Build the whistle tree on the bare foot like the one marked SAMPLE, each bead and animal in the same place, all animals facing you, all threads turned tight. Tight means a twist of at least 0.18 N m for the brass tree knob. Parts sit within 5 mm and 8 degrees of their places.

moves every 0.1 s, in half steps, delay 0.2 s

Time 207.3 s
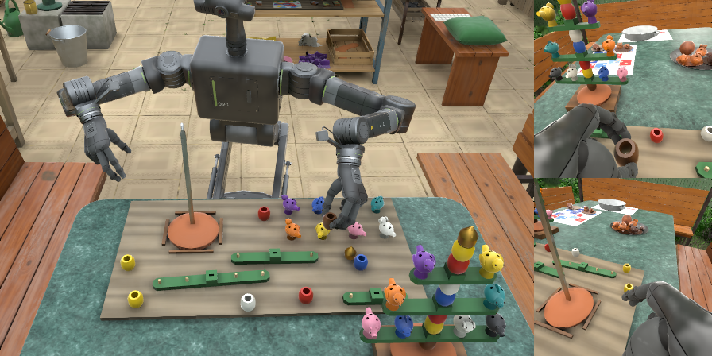C539 R408705515550587502504500400096t515488623i524605624m506606625r490540566l479539560e350704598 L546708467456586476453501588028t515473624i523430625m507430624r490458556l478459551e602690561

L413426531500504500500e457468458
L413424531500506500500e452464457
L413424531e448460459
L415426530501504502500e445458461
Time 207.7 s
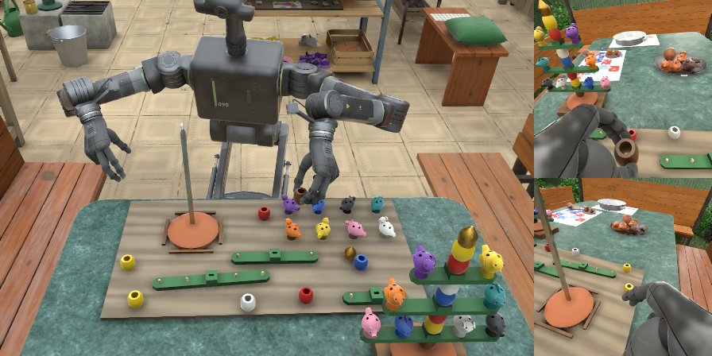C539 R408705515550587502504500400096t515488623i524605624m506606625r490540566l479539560e350704598 L528694473456587478456500590028t515473624i523430625m507430624r490457555l478458550e594684553

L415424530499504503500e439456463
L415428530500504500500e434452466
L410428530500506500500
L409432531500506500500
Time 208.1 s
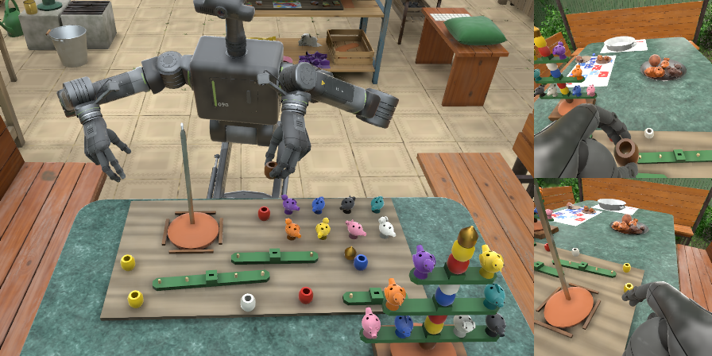C539 R408705515550587502504500400096t515488623i524605624m506606625r490540566l479539560e350704598 L507677479454587480459500591028t515473624i523430625m507430624r490457555l478458550e583675544

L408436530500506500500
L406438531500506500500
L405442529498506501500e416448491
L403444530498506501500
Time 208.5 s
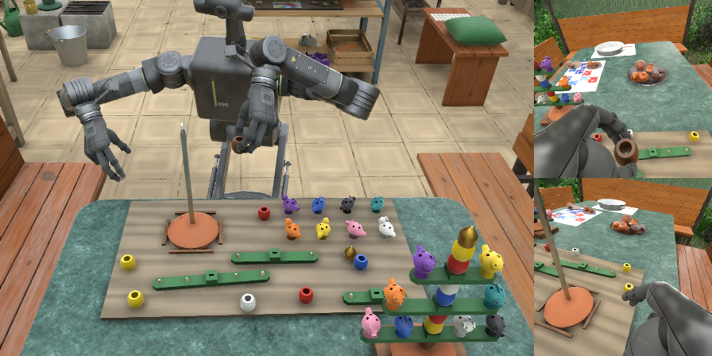C539 R408705515550587502504500400096t515488623i524605624m506606625r490540566l479539560e350704598 L490665485454587481463500593028t515473624i523430625m507430624r490457555l478458550e567665539

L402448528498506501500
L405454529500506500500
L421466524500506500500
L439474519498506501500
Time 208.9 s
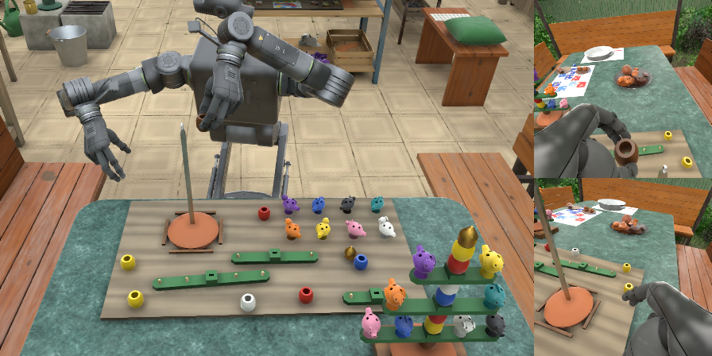C539 R408705515550587502504500400096t515488623i524605624m506606625r490540566l479539560e350704598 L467652491453587483467500594028t515473624i523430625m507430624r490457555l478458550e549654537

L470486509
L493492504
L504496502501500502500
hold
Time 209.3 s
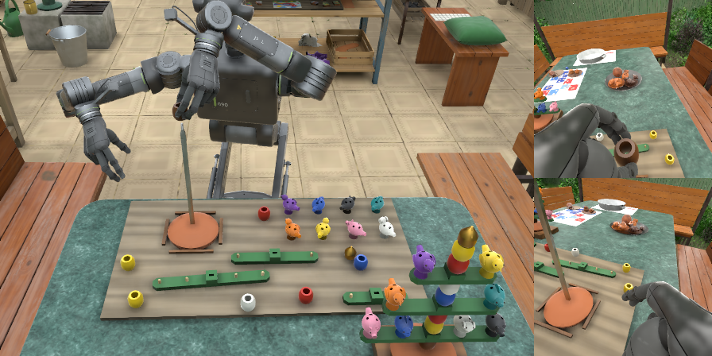C539 R408705515550587502504500400096t515488623i524605624m506606625r490540566l479539560e350704598 L456648494453587485470501595028t515473624i523430625m507430624r490457555l478458550e537650539

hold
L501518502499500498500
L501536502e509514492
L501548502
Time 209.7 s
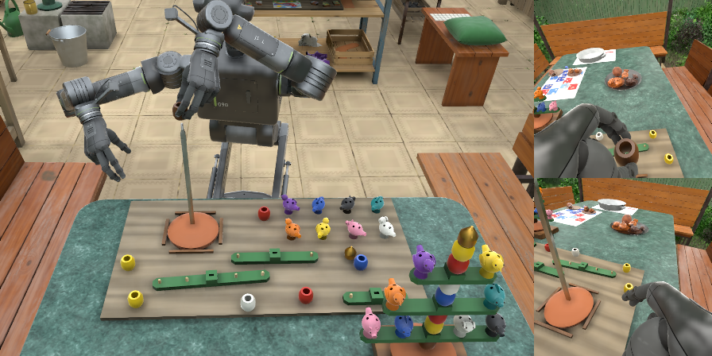C539 R408705515550587502504500400096t515488623i524605624m506606625r490540566l479539560e350704598 L456648494452587485470500595028t515473624i523430625m507430624r490457555l478458550e537650539

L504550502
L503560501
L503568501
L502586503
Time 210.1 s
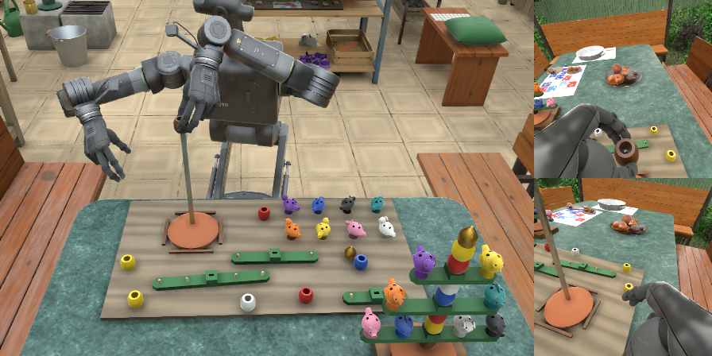C539 R408705515550587502504500400096t515488623i524605624m506606625r490540566l479539560e350704598 L456659494453587485470501595028t515473624i523430625m507430624r490457555l478458550e539654536

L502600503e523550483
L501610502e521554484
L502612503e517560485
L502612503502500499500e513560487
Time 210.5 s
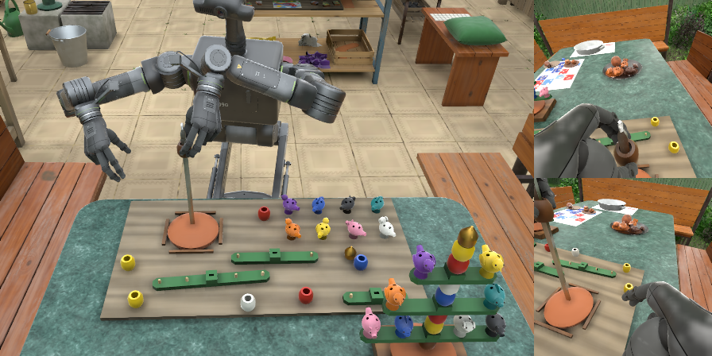C539 R408705515550587502504500400096t515488623i524605624m506606625r490540566l479539560e350704598 L456678494453587485470501595028t515473624i523430625m507430624r490457555l478458550e544664533

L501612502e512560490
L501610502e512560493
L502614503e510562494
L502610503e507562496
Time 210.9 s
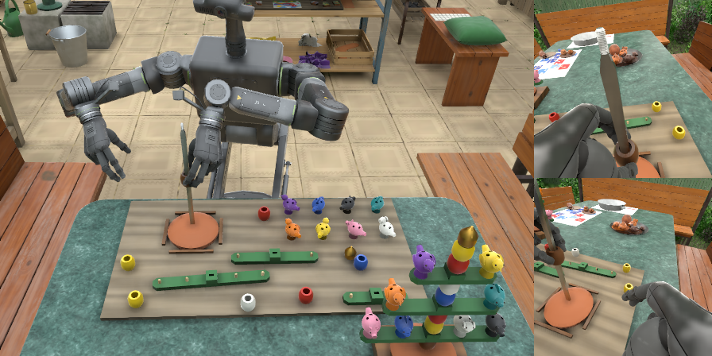C539 R408705515550587502504500400096t515488623i524605624m506606625r490540566l479539560e350704598 L456698494454587485470500595028t515473624i523430625m507430624r490457555l478458550e547676530

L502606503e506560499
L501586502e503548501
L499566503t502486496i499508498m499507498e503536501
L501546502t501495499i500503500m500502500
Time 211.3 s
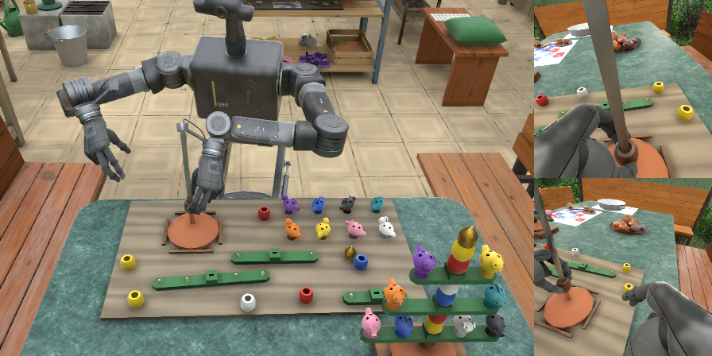C539 R408705515550587502504500400096t515488623i524605624m506606625r490540566l479539560e350704598 L456722494454587485470500595028t515473624i523430625m507430624r490457555l478458550e549689530

L501532502t500501500i500499500m500499500
L501516502t500502500i500499500
Lt500502500i500498500m500499500
Lt500502500i500498500m500498500
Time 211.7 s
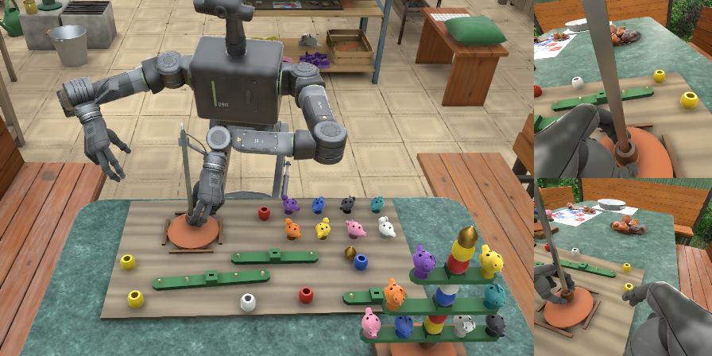C539 R408705515550587502504500400096t515488623i524605624m506606625r490540566l479539560e350704598 L456733494454587485470500595030t515474624i524429625m506428625r490457555l478458550e550695530

Lt500506500i500495500m500495500r500501501l500501501
Lt500507500m500494500r500501502l501503503
Lm500496500r500502506l500501504
Lm500500501r500501504l501502504
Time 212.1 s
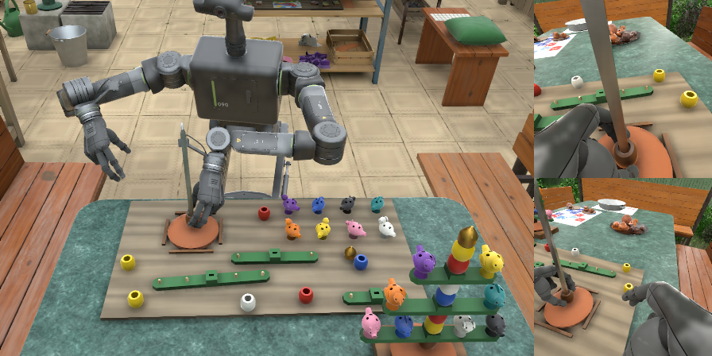C539 R408705515550587502504500400096t515488623i524605624m506606625r490540566l479539560e350704598 L455734494454587485470500595039t515478624i524425625m506424625r490457556l478458551e550695530

L506498501m500501500r500502507l501501505
L507498500r500501505l500500503
Ll500500503
Lr500500502
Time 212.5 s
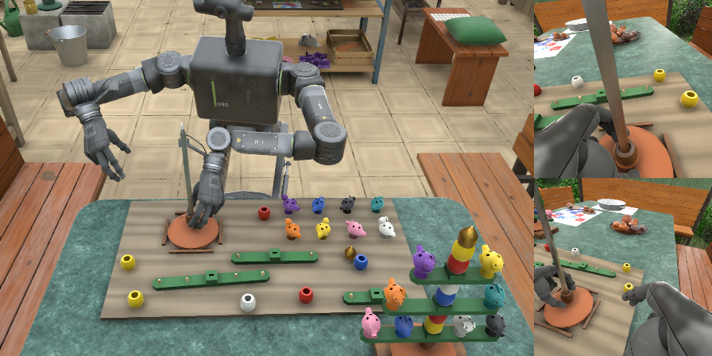C539 R408705515550587502504500400096t515488623i524605624m506606625r490540566l479539560e350704598 L456734494454587485470500595044t515482624i524423625m506423625r490460563l479461557e550695530

hold
Ll501500501
L507490503
L518468505
L532452501t500502500i500498500m500499500
L544456484500504500500
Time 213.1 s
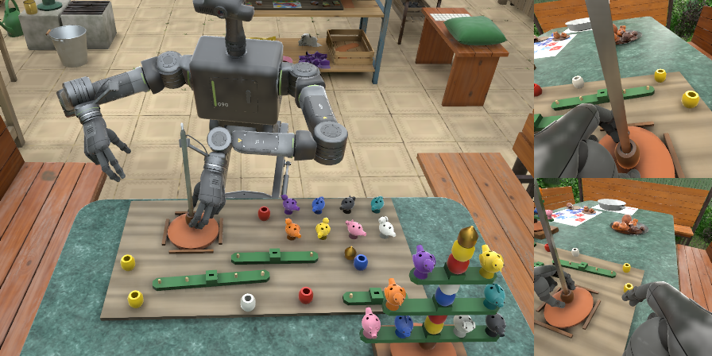C539 R408705515550587502504500400096t515488623i524605624m506606625r490540566l479539560e350704598 L456734494454587485470500595044t515482624i524423625m506423625r490460566l479461559e550695530

L552474458499508498500e550484511
L556496427501512497500e551492513
L556510406501516497500e541502512
L550516395501516497500e524508508
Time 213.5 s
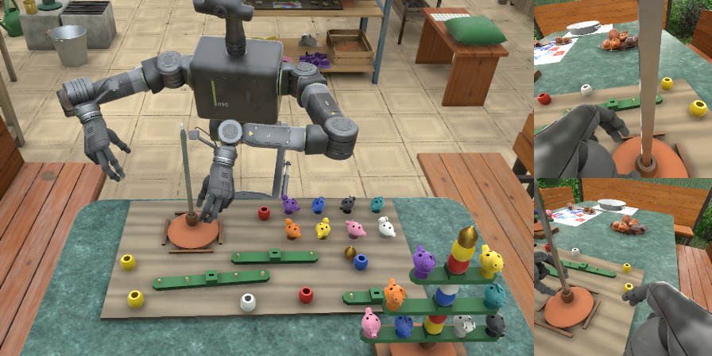C539 R408705515550587502504500400096t515488623i524605624m506606625r490540566l479539560e350704598 L464726490454587486472500596047t515484624i524422625m506422625r490460566l479461559e558691531

L542514393501514497500e504508502
L532518393499512498500e482510495
L525520397499508498500e468512490
L518518416499506498500e462510488
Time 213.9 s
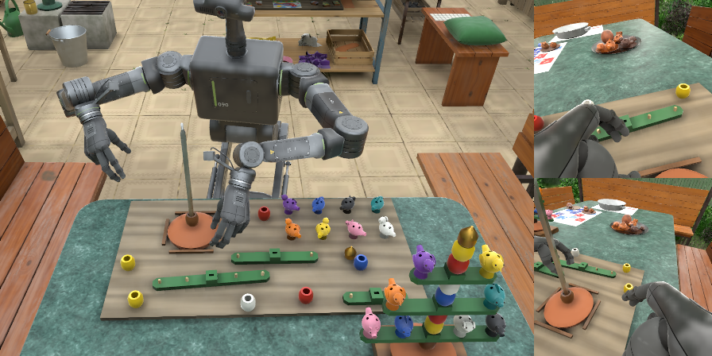C539 R408705515550587502504500400096t515488623i524605624m506606625r490540566l479539560e350704598 L475729470455589492483500599048t515484624i524422625m506422625r490460566l479461559e564692533

L511512439
L504504469498502501500
hold
hold
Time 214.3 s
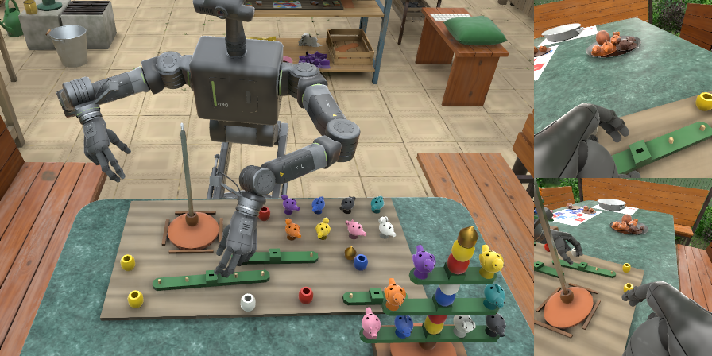C539 R408705515550587502504500400096t515488623i524605624m506606625r490540566l479539560e350704598 L479733451455589495488500599048t515484624i524422625m506422625r490460566l479461559e558694531

hold
hold
hold
hold
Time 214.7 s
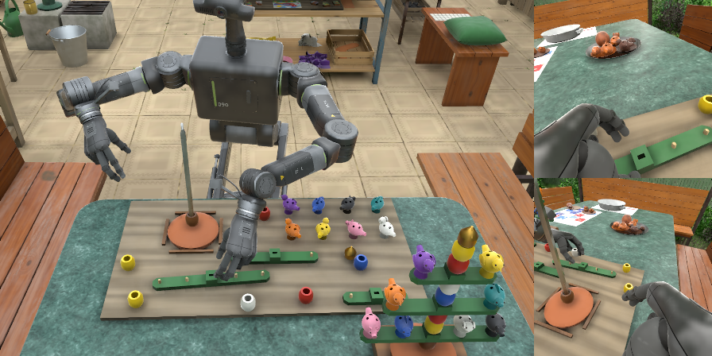C539 R408705515550587502504500400096t515488623i524605624m506606625r490540566l479539560e350704598 L479733450455589494488500599048t515484624i524422625m506422625r490460566l479461559e557694531

L502500503
hold
L501498502
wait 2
L494512501t500499500i500501500m500501500
L488526500t500497500
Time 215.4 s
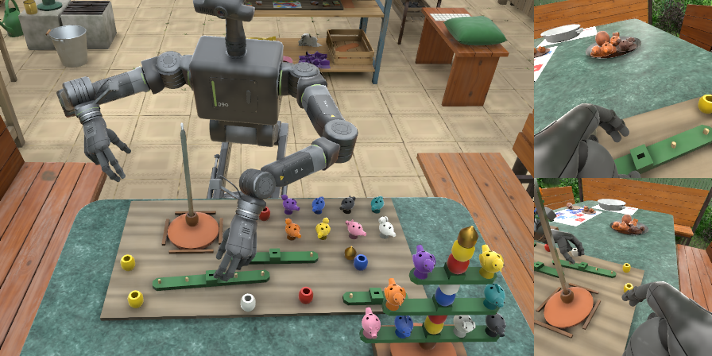C539 R408705515550587502504500400096t515488623i524605624m506606625r490540566l479539560e350704598 L478734450455589494488500599048t515484624i524422625m506422625r490460566l479461559e557694531

L484536501t501490499i500505499m500504499r500500498l500500499
L485530498t500496500i500505500m500504500r500500501l500500501
L487528499t500493500i500509500m500509500r500500501
L489524502t500492501i500510501m500511501r500500501l500500501
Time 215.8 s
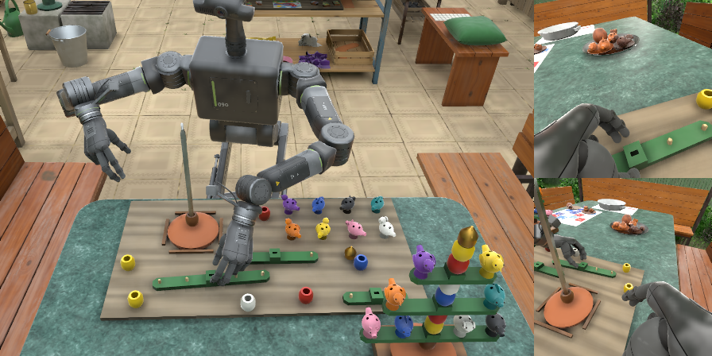C539 R408705515550587502504500400096t515488623i524605624m506606625r490540566l479539560e350704598 L476738450455589495489500599043t515481624i524423625m506423625r490460566l479461559e554697531

L494512501t500500501i499500500m500500501
Lt501492498i499502499m500502498r500500498l500500498
L501500502t502480494i499507497m499506496r500500497
L501496502t502474491i499512497m499511495r500500497l501500497
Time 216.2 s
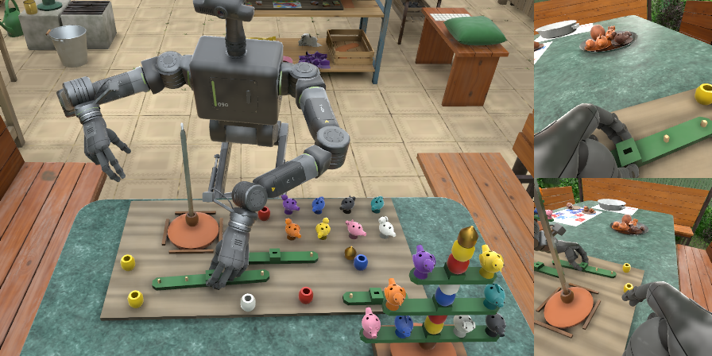C539 R408705515550587502504500400096t515488623i524605624m506606625r490540566l479539560e350704598 L473743450455589494488500599031t515476625i523430626m506430626r490460566l479461560e552699531

L502472503t502477492i499512497r500500497
L500446504t502476492i499514497m500513496r500500497l501499497e501470497
L496420517r500500497e505456497
L490406530500502500500r500500497l500500498
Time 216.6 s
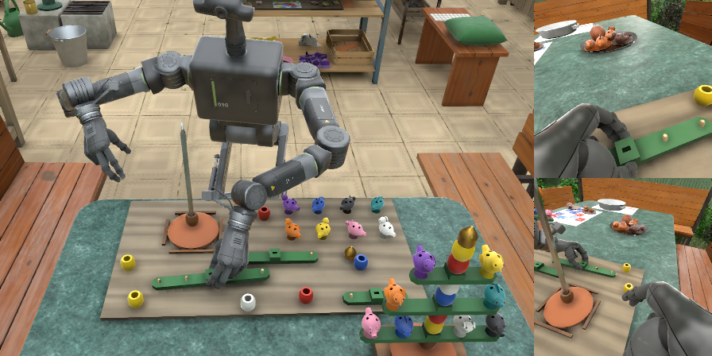C539 R408705515550587502504500400096t515488623i524605624m506606625r490540566l479539560e350704598 L473741450455589495488500599027t515472623i523430625m506431624r490460563l479461557e552699530

L485398540r500500497l500500498
L485394545500502500500
L485394545r500499497l500499498e502446503
L489394542500502500500e498444504
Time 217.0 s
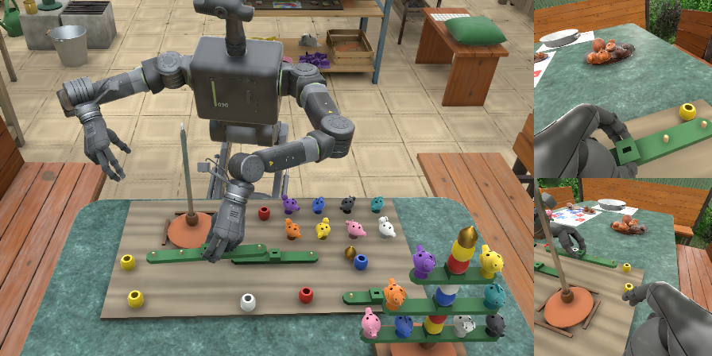C539 R408705515550587502504500400096t515488623i524605624m506606625r490540566l479539560e350704598 L471722456455589495489500599026t515473624i524431625m507431625r490460559l479460554e554690530

L489392540502504499500e494444506
L492390540r499499499l500499499e493448507
L496392535500502500500e487448506
L500390533500502500500e490446511
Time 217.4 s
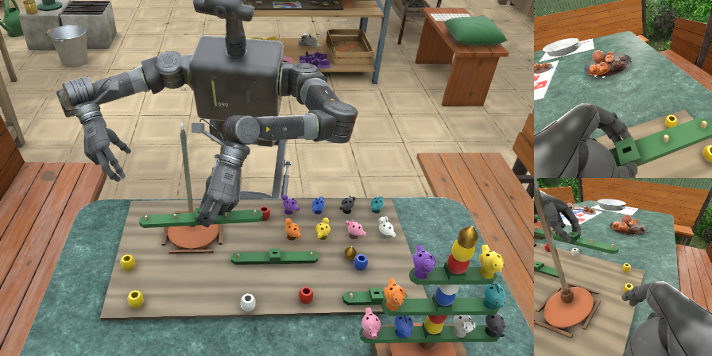C539 R408705515550587502504500400096t515488623i524605624m506606625r490540566l479539560e350704598 L468700464455589496491500600026t515473624i524432625m507431625r490459557l479459552e554678531

L500390533500504500500r500498499e486446511
L498390534e482446513
L494394539500502500500e477446512
L487394543500502500500e470446516
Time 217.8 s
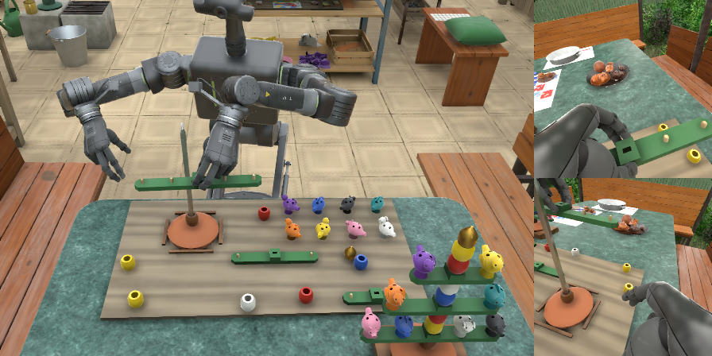C539 R408705515550587502504500400096t515488623i524605624m506606625r490540566l479539560e350704598 L467678471455589496493500600026t515473624i524432625m507431625r490458556l478458551e552667533

L480402550e467446519
L474410552500504500500e462450519
L474426549e467456519
L480450539e474470514
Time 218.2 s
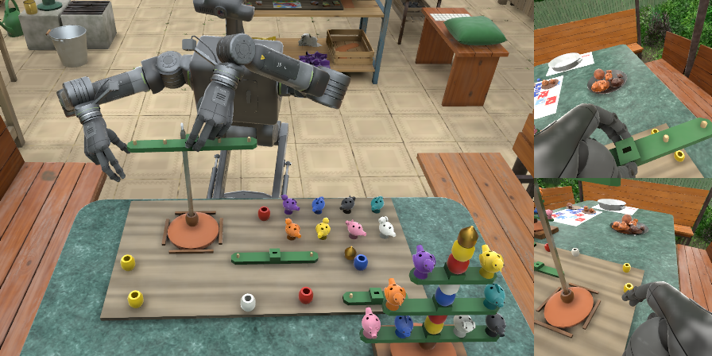C539 R408705515550587502504500400096t515488623i524605624m506606625r490540566l479539560e350704598 L464659479455589497494500600026t515473624i524432625m507431625r490457556l478458551e547656537

L491472520e486486509
L498490508e492496503
Le498498501
L504498502
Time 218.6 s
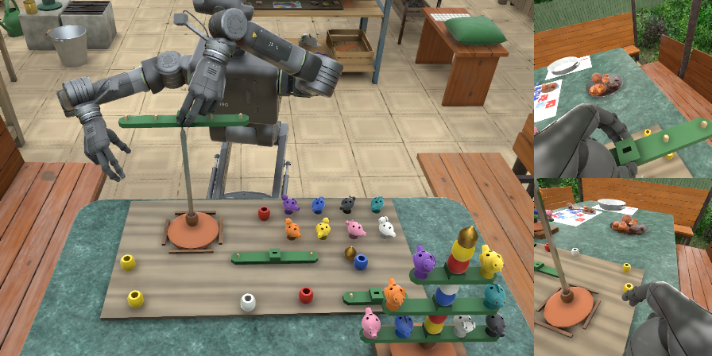C539 R408705515550587502504500400096t515488623i524605624m506606625r490540566l479539560e350704598 L459648487455589498495500600026t515473624i524432625m507431625r490457556l478458551e541649540

hold
Lt503475492i498514496m499512496
L502500503
L496504517499498503500
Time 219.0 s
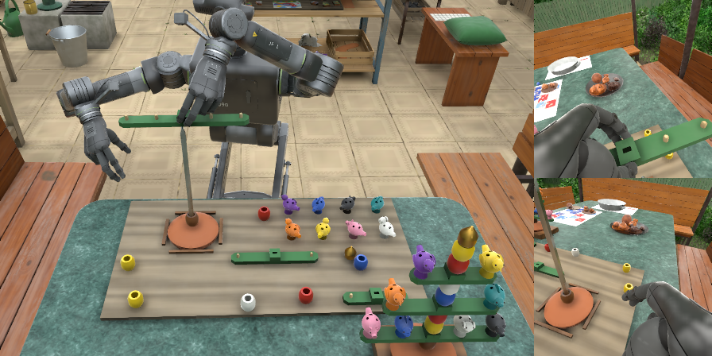C539 R408705515550587502504500400096t515488623i524605624m506606625r490540566l479539560e350704598 L459648487455589498495500600026t515473624i524432625m507431625r490457556l478458551e541648540

L491508531
L492508536499498503500
L493510530
L497512518498500501500
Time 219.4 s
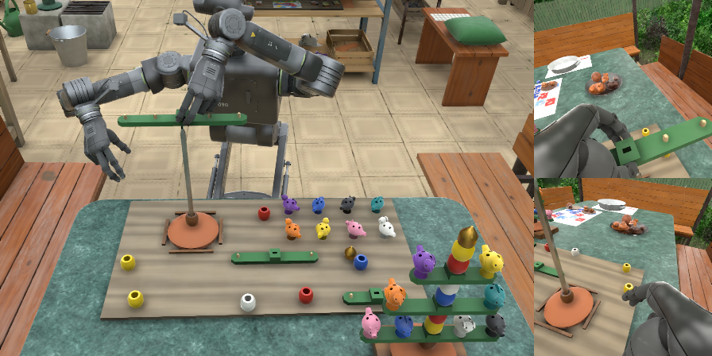C539 R408705515550587502504500400096t515488623i524605624m506606625r490540566l479539560e350704598 L458650490454589497494500600026t515473624i523432625m506431625r490457556l478458551e543649540

L500512507
L502512503
L502512503
hold
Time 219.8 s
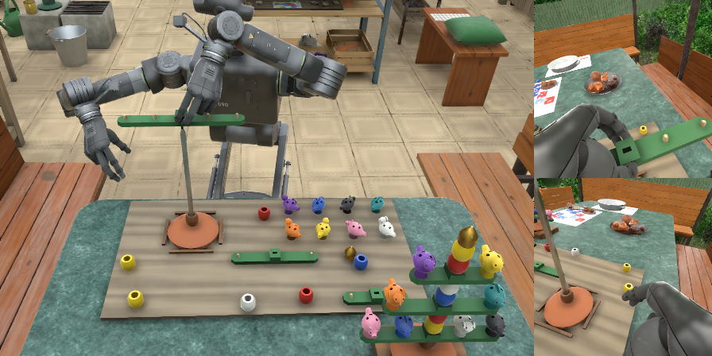C539 R408705515550587502504500400096t515488623i524605624m506606625r490540566l479539560e350704598 L457652493453588496494501600026t515473624i523432625m506431625r490457556l478458551e544650539

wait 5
L504496502
hold
hold
L504514502
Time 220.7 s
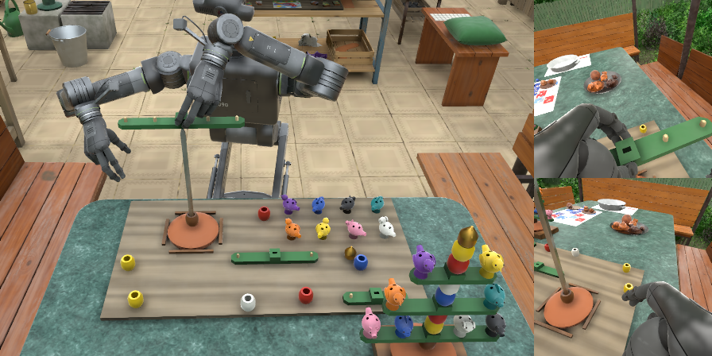C539 R408705515550587502504500400096t515488623i524605624m506606625r490540566l479539560e350704598 L457654493454588496494501600026t515473624i523432625m506431625r490457556l478458551e545651539

L504530502
L503540501
L503540501
L504546502e515518493
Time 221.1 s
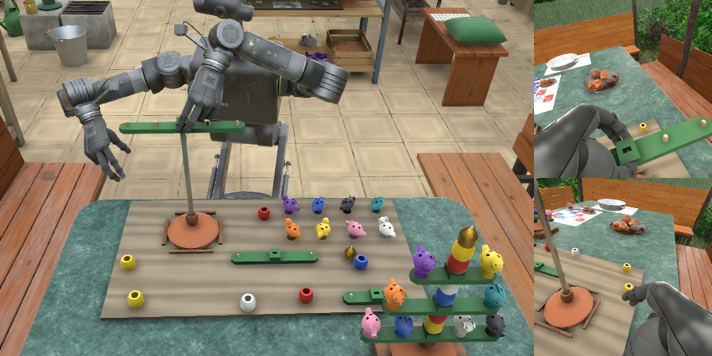C539 R408705515550587502504500400096t515488623i524605624m506606625r490540566l479539560e350704598 L457657494454589496494501600026t515473624i523431625m506431625r490457556l478458551e546653538

L504552502
L504568502
L504584502
L504592502
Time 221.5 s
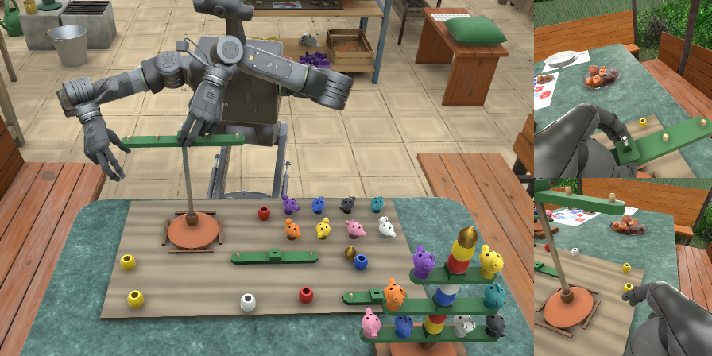C539 R408705515550587502504500400096t515488623i524605624m506606625r490540566l479539560e350704598 L457668493454588496494501600026t516473624i523431625m506431625r490457556l478458551e549657536

L504592502
L504594502e515544490
L504594502501498502500e514544491
L504594502e512546493
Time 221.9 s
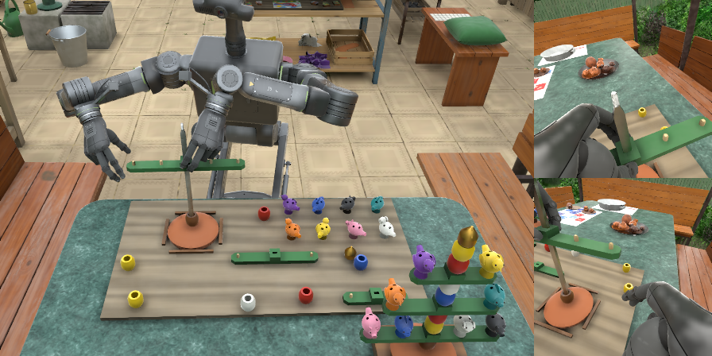C539 R408705515550587502504500400096t515488623i524605624m506606625r490540566l479539560e350704598 L457688493453588496494501600026t516473624i523431625m506431625r490457556l478458551e553667533

L504594502e509552492
L504592502e506548494
L504590502e504548495
L504576502e502540496
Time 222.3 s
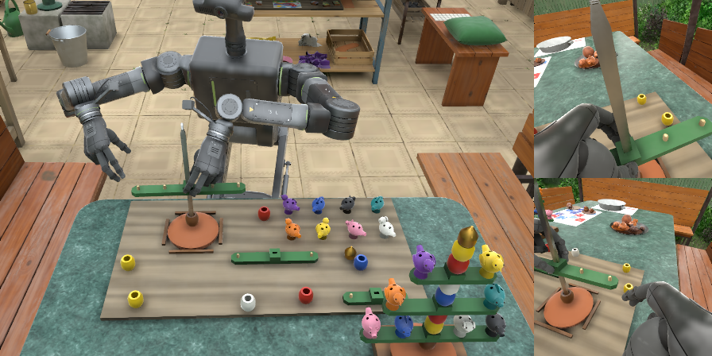C539 R408705515550587502504500400096t515488623i524605624m506606625r490540566l479539560e350704598 L457705493453588496493501600026t516473624i523431625m506431625r490457556l478458551e556676532

L504560502t501481495i499511497m500508498
L503544501t500494498i499504499m500503499
L503530501t500501500i500499500m500499500
L502516503t500501500
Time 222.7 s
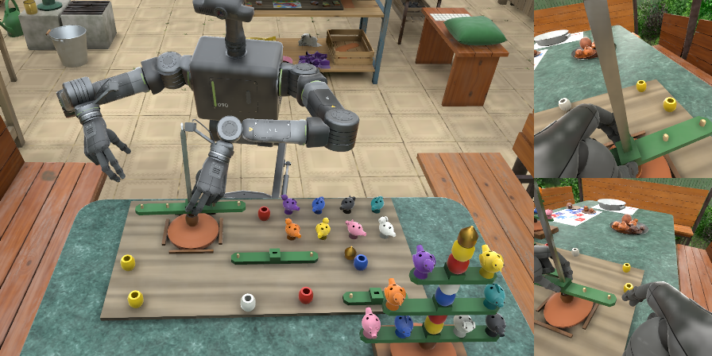C539 R408705515550587502504500400096t515488623i524605624m506606625r490540566l479539560e350704598 L457722493453588496493501600026t516473624i524431625m506431625r490457556l478458551e557685531

Lt500501500i500498500m500498500
Lt500502500i500498500m500498500
L503498501t500506500i500495500m500495500r500501501l500501501
Lr500501502l500502504
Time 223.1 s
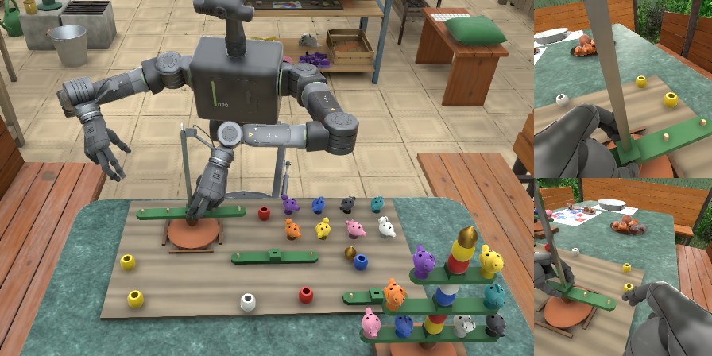C539 R408705515550587502504500400096t515488623i524605624m506606625r490540566l479539560e350704598 L457726494453588496493501600031t516475624i524429625m506429625r490457556l478458551e557688531

Lt499505500i500498500m500498500r500502506l500501503
R503500489500504500500 L507484503r500501504l501502503
R500508467499512498500 L515460502r500501507l501501504
R499516442498522497500t500505501i500491501m500494500 L530444502499502498500l501501504
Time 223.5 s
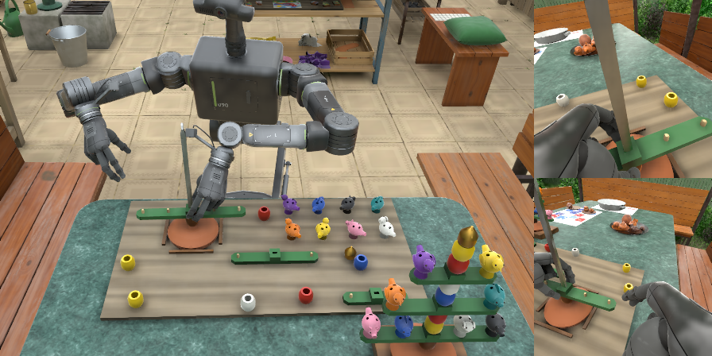C539 R408705515550587502504500400096t515488623i524605624m506606625r490540566l479539560e350704598 L457726494453588496493501600041t516481624i524425625m507425625r490459560l478460554e557688531

R498522421497530495500t500511501i500486501m500489500 L546440502498504497500e537464514
R500524410497534495500t500511501i500486500m500488500 L567452501496508493500r500500502l500500502e556472522
R504526408495536496500t500513500i500489500m500488500 L592464499492512491500e580482533
R506528409495536496500t500512500i500488500m500488500 L608478499490514488500e590492542
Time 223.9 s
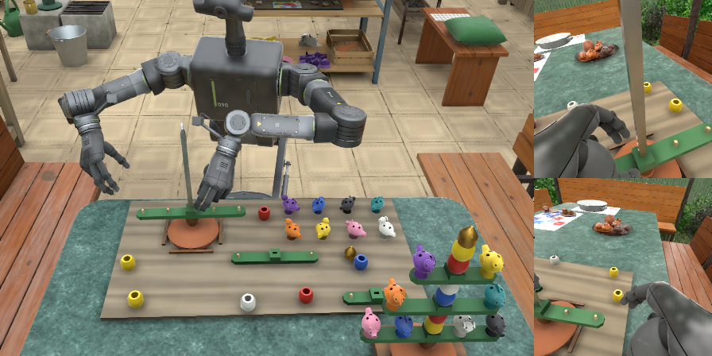C539 R407709501552585493487499401086t515495624i524594626m506598625r490540566l479539560e353706592 L464716494454589496495502600041t515481624i524425625m507425625r490459565l479461559e562683533

R510530411495538496500t500513500i500494500m500488500 L612482498491516486500e593494550
R514530413495538496500t500506500i500495500m500495500 L610480499491516486500e586498555
R518536416497536495500t500505500i500498500m500495500 L609484497491516486500e581504558
R525536416496536493500i500497500m500499500 L609482497490516485500e577502563
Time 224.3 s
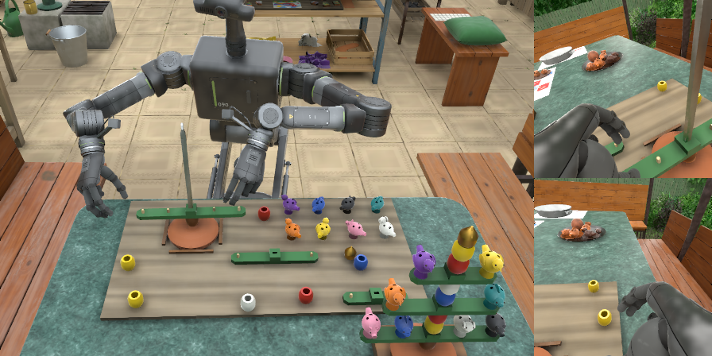C539 R408714484552583479465498406061t515508624i524582625m506586625r490540566l479539560e360710581 L483712493461592495504508600041t515481624i524425625m507425625r490459566l478461559e579680541

R531538417494538494500t500511499i499493499m500494499r500500498l500500498 L611482496490516485500e572504566
R535538417495538496500t500501500i500499500m500499500r500500501l500500499 L610482499491516486500e567506569
R537538416495536496500i500501500m500499500r500500501l500500501 L609482500491516486500
R538536417497536495500r500500501l500500501 L596484499490516488500
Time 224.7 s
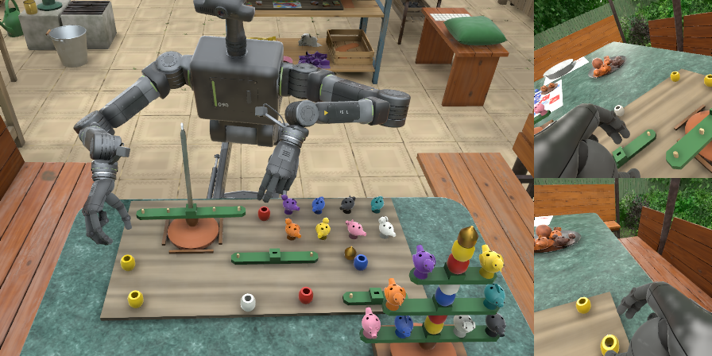C539 R413722466548580465443498418051t515514624i524579625m506581625r490540566l479539559e371714570 L506709492470595492517513598041t515481624i524425625m507425625r490459566l478461559e595680554

R539536419497536495500i500502500 L575488500494512490500
R537532427495532496500 L548492501496508493500
R529526441496526498500 L520494502
R517514463496518498500
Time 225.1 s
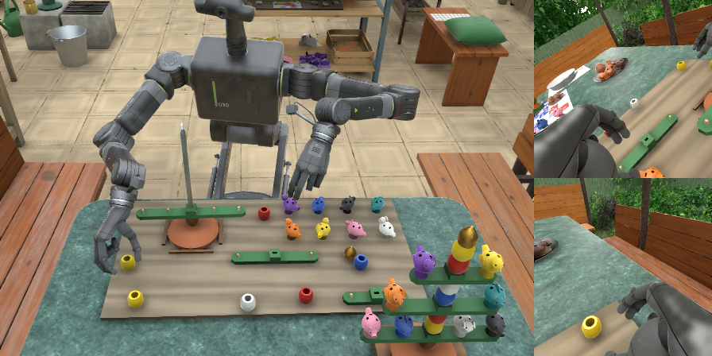C539 R421731446539578451422499437051t515514624i524580625m506580625r490540566l478539560e389716557 L528706492477597489529517594041t515481624i524425625m507425625r490459566l478461559e606683567

L497496502
R497498499
hold
hold
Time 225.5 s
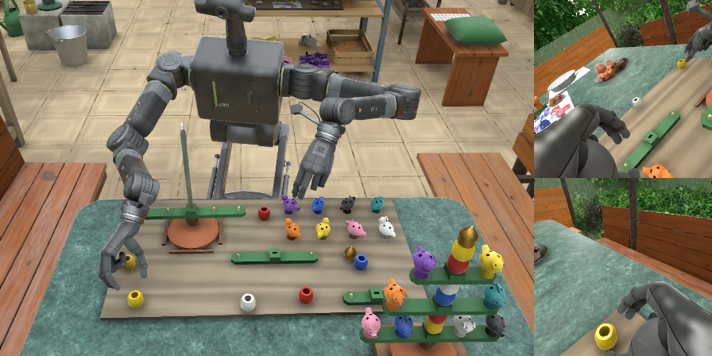C539 R425735439535577446416499445052t515514624i524580625m506580625r490540566l478539560e401714552 L529706492478597489530517594041t515481624i524425625m507425625r490459566l478461559e607683569

hold
hold
R499498503 L497498502
L494498501
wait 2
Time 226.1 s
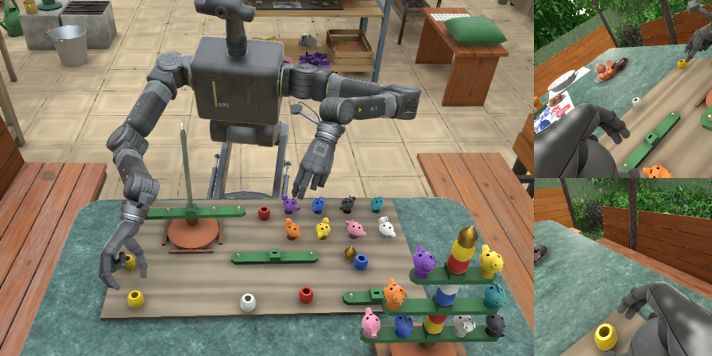C539 R425734439535576446416499445052t515514624i524580625m506580625r490540566l478539560e401714552 L529706492478597489530517594041t515481624i524425625m507425625r490459566l478461559e607683568

hold
R506510494t500502500i500499500m500499500
R512522485t500509499i500496500m500496499r500500499l501500499
R514528482t500502500i500499500m500499500r500500499l501500500
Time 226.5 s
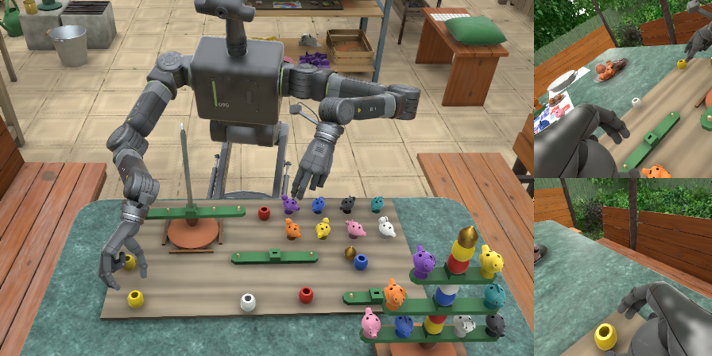C539 R425735439535576446416499445052t515514624i524580625m506580625r490540566l478539560e401714552 L529706492478597489530517594041t515481624i524425625m507425625r490459566l478461559e606683568

R510526482t500508500i500496500m500496500r500500498l500500499
R511524484t500500501i500498500m500499500r500500501l500500501
R509520487t500506500i500492500m500493500r500500501
R505510492i500489500m500489500l500500501
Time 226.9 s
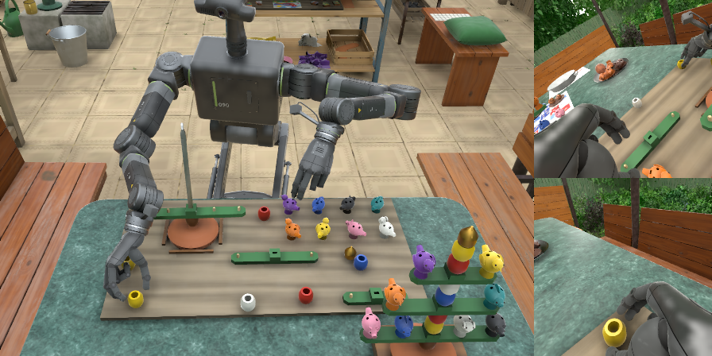C539 R428741434535577446416499445042t515520624i524577625m506577625r490540565l479539559e407714550 L529706492478597489530517594041t515481624i524425625m507425625r490459566l478461559e606683568

hold
Rt500504500i500502500m500502500
R498494504t500507499i500499499m500500499r500500499l500500499
R498474504t501515497i499495499m500496498r500500497l501500497
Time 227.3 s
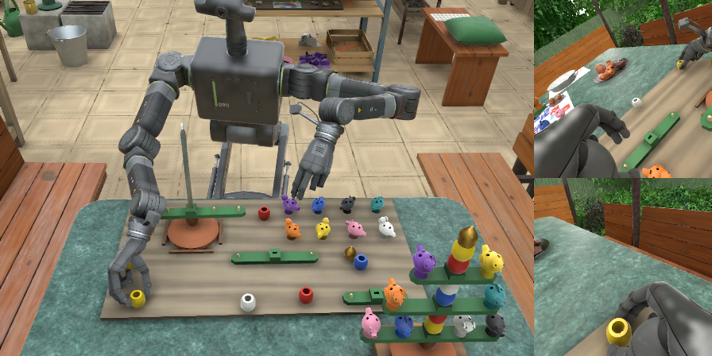C539 R429743433535576446416499445031t515522624i524568626m506569626r490540566l478539560e411713549 L529706492478597489530517594041t515481624i524425625m507425625r490459566l478461559e606683568

R499448506t502520494i499488497m500489496e492474495
R501422513m500489496r500500497
R502408525t502519494i499487497m500488496r500500497l501501497
R504402533502498499500i498488497m500489497
